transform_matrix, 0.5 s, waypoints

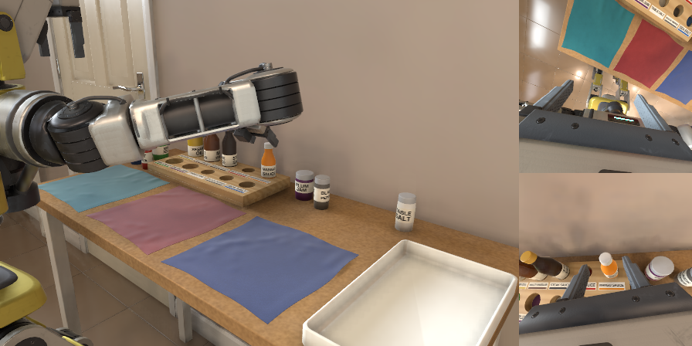R 572 -243 142, 77 -3 -64, -4 -100 0, 60. L 260 103 375, 0 0 -100, 0 -100 0, 110. Base. Camera -367 -769 426, 82 47 -33, 50 -87 0
right matrix: 0.637 -0.036 0.770 0.572 -0.023 -0.999 -0.028 -0.243 0.770 0.000 -0.638 0.142; gripper: 0.060
left matrix: 1.000 0.001 -0.001 0.260 0.001 -1.000 -0.002 0.103 -0.001 0.002 -1.000 0.375; gripper: 0.110
base: 0.000 0.000 0.000

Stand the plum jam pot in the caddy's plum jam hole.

right matrix: 0.640 -0.037 0.767 0.562 -0.023 -0.999 -0.029 -0.243 0.768 0.001 -0.641 0.150
left matrix: 1.000 0.001 0.000 0.260 0.001 -1.000 -0.002 0.102 0.000 0.002 -1.000 0.376
